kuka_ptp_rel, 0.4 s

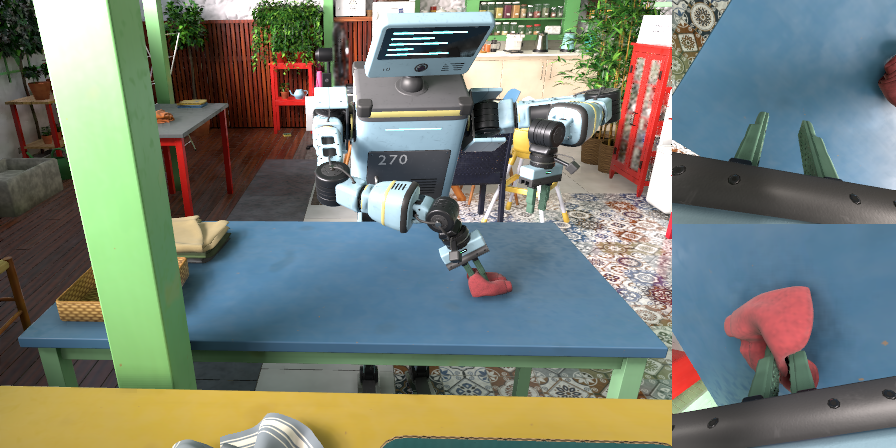R joints 99 5 -87 69 85 -56 65, 549 120 23, 5 51 -86, -8 -85 -52, 12. L joints 145 69 -118 129 -83 84 -98, 387 312 155, 0 1 -100, 42 -91 -1, 35. Torso joints 406. Base. Camera 1696 -282 663, -92 3 -38, 3 100 -2

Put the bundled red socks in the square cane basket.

R: PTP_REL {A1 1.58, A2 -0.38, A3 0.31, A4 0.71, A5 -0.04, A6 -1.88, A7 1.47}
R: GRIP(6.4)
L: PTP_REL {A1 0.02, A2 0.07, A3 0.00, A4 0.09, A5 -0.02, A6 0.01, A7 0.03}
